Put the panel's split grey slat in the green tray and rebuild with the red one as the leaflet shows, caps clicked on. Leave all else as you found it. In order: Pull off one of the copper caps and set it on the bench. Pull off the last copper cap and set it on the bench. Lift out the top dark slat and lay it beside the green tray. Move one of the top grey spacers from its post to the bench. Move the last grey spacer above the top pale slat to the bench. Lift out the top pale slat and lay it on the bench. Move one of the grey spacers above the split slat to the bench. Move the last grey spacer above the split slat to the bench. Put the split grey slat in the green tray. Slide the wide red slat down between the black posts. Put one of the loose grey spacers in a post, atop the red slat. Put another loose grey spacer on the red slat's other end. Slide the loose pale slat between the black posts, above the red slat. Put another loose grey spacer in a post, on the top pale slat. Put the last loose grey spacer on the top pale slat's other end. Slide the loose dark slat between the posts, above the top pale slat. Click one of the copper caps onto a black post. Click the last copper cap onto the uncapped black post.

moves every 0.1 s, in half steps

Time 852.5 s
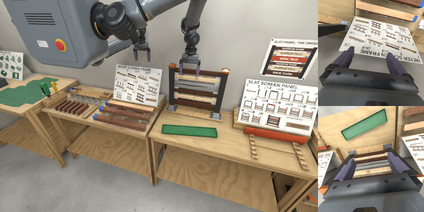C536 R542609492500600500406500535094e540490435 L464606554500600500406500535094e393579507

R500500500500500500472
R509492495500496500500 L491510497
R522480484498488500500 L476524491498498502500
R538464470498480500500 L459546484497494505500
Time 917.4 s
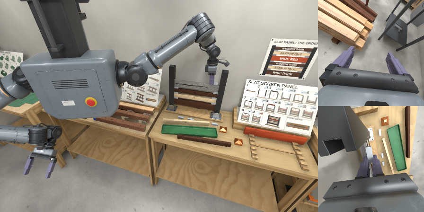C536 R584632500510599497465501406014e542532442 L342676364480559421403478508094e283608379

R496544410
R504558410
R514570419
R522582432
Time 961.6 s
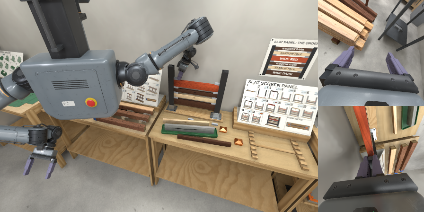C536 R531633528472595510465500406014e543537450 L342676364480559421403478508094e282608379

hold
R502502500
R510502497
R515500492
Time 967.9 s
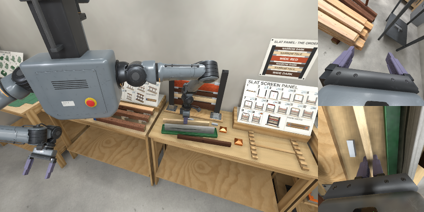C536 R541705486500600500484500401015e554580437 L341676364480559421403478508094e282608379

R500480500
R500456500
R504428501
R504406501e486384524
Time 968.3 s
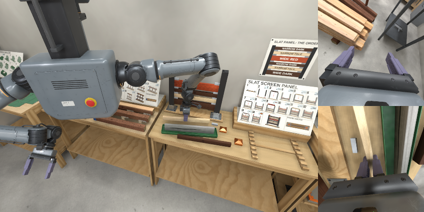C536 R541695486500600500484500401015e554569439 L341676364480559421403478508094e282608379

R507398507498502500500
R510398513498504500500
R513398516500506500500
R515398516500506500500
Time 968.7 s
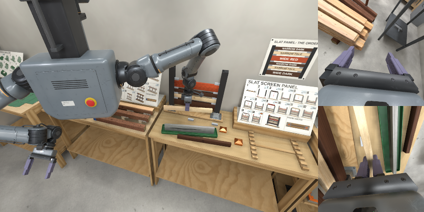C536 R543672488500600500481500402015e549545440 L341676364480559421403478508094e283608379

R517398516500506500500
R515400518500506502500e467430483
R515400520498506502500
R517398520498506500500
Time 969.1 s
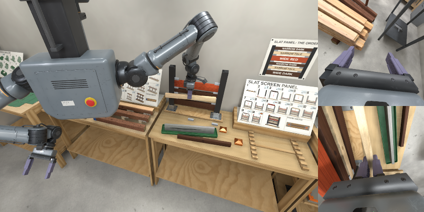C536 R546652492500600500477500403015e541529436 L341676364480559421403478508094e283607379

R517398518500506500500
R515400518500506500500
R515400518500504500500e473466482
R517400520500504500500e483480482
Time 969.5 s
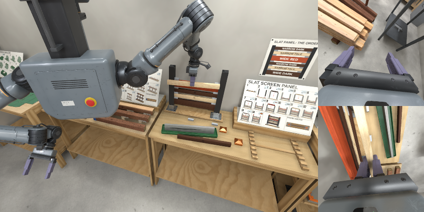C536 R550627496500600500473500404015e534519431 L341676364480559421403478508094e283607379

R520400523500506500500e493492491
R521406531498506500500e497498509
R526422553498506500500e496498541
R533442570500506500500
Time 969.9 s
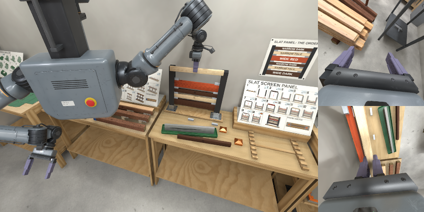C536 R555606504500600500468500405015e533518433 L342676364480559421403478508094e283607379

R533462570500504500500
R527480559
R516502538500502498500
R506522515
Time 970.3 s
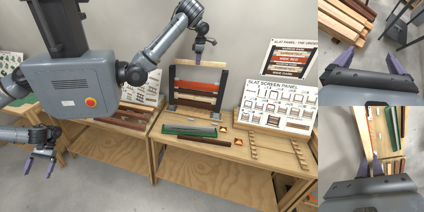C536 R561601517500600499466499406015e530518448 L342676364480559421403478508094e283607379

R503526504
R502522500502500500500
R500520500
R500516500
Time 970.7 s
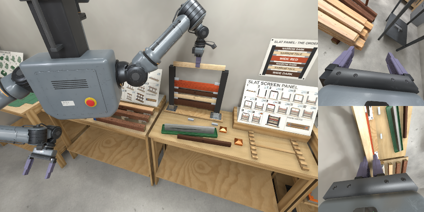C536 R561607517500600500466500406015e532520448 L342676364480559421403478508094e283607379

R500510500
hold
hold
hold
hold
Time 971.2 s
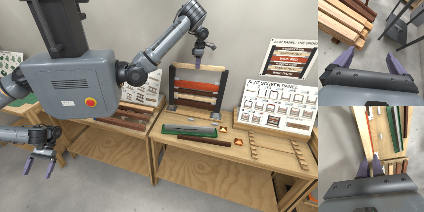C536 R561608517500600500466500406015e533521448 L341676364480559421403478508094e283607379

R500514500
R500534500
R500554500
R500566500
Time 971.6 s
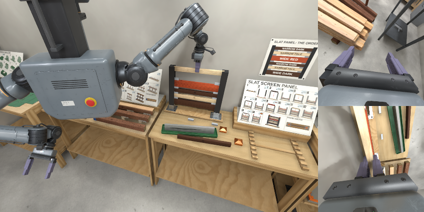C536 R561617517500600500466500406015e535524448 L341676364480559421403478508094e283607379

R500568500
R500558500
R500540500
R500524502500500500519
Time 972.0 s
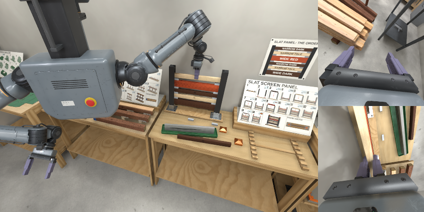C536 R561628517500600500465500406015e539530449 L341676364480559421403478508094e283607379

R500512502
hold
hold
hold
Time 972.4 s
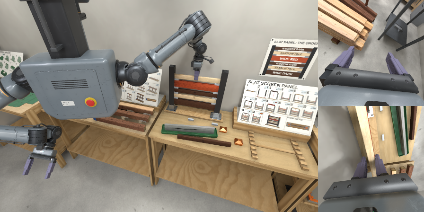C536 R561629517500600500466500406033e540531450 L341676364480559421403478508094e283607379

hold
hold
hold
R500480498
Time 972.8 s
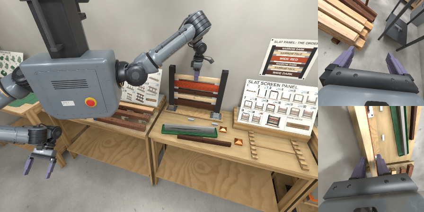C536 R561629517500600500466500406034e540531450 L341676364480559421403478508094e283607379

R500460498
R501452492
R499454478
R496472450
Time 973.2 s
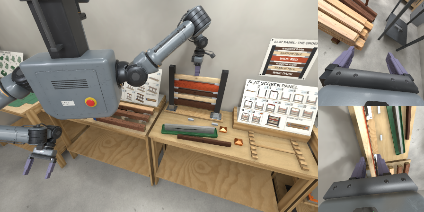C536 R561619515500600500466500406034e537526446 L342676364480559421403478508094e283607379

R499498427e506492430
R507532430e511506442
R520556444
R532576459
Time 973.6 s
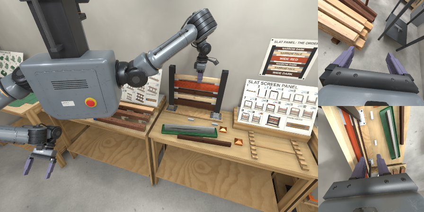C536 R564627499500600500466500406034e540528433 L341676364480559421403478508094e282608379

R538586470
R540590474
R540590474
R540592472
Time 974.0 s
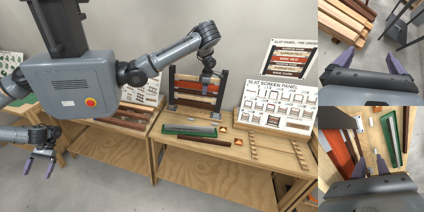C536 R573648493500600500466500406034e546538433 L341676364480559421403478508094e282608379

R540592472
R540590474
R541588476
R540590474
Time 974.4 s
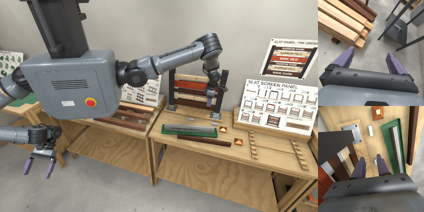C536 R582668487500600500466500406034e551550435 L342676364480559421403478508094e282608379

R540590474
R540590474
R537584476
R528566482
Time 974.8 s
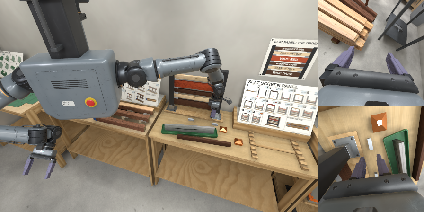C536 R590687481499600500466499406034e554567437 L341676364480559421403478508094e282608379

R520544487
R511522494
hold
hold
hold
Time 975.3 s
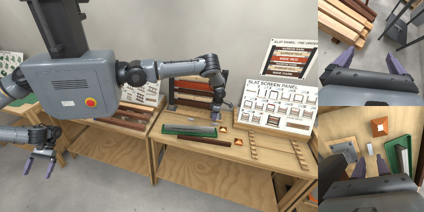C536 R592692480500600500466500406034e554573437 L341676364480559421403478508094e282608379

R500514500
R500532500
R500550500
R500558502
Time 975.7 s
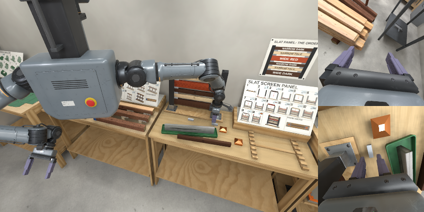C536 R592698480500600500466500406034e554580437 L342676364480559421403478508094e282608379

R498552502
R500536500
R502518500
hold
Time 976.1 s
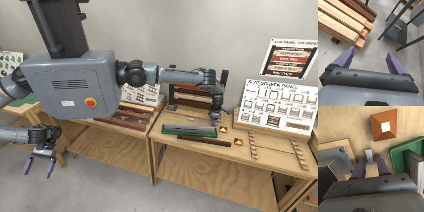C536 R592707480500600500466500406034e553590437 L341676364480559421403478508094e282608379

hold
R500500500500500500466
hold
hold
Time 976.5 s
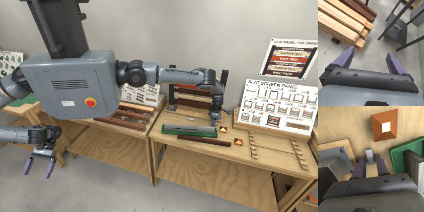C536 R592707480500600500466500406024e553590437 L341676364480559421403478508094e282608379

hold
hold
hold
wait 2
R500478500
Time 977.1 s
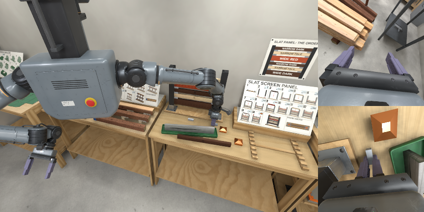C536 R592707480500600500466500406014e553590437 L341676364480559421403478508094e282608379

R500454500
R500424502
R497404505
R491396505
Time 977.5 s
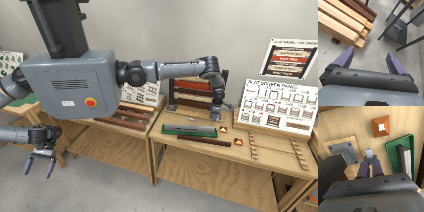C536 R592691481501600500466500406014e554572437 L342676364480559421403478508094e283608379

R483394507
R481394507
R483394507
R483394507
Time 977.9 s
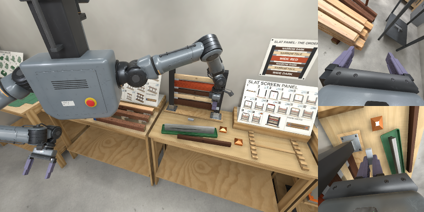C536 R589670482501600500465500406014e551550436 L341676364480559421403478508094e283608379

R483394509
R483394509e470428488
R483394511e466432489
R486396514e466440491
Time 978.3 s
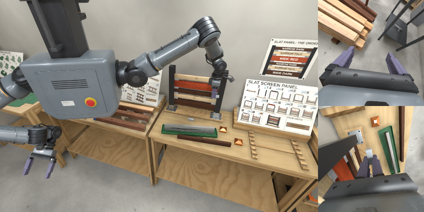C536 R584643484500600500465500406014e544533432 L342676364480559421403478508094e283608379

R489400522e468450501
R499412547e476466526
R509430571e484484555
R517452582e489498575
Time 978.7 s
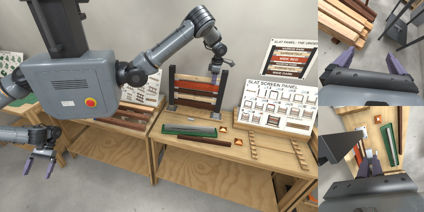C536 R584624494500600500466500406014e538525438 L342676364480559421403478508094e283607379

R520472580
R521494556
R520512527
R521516505
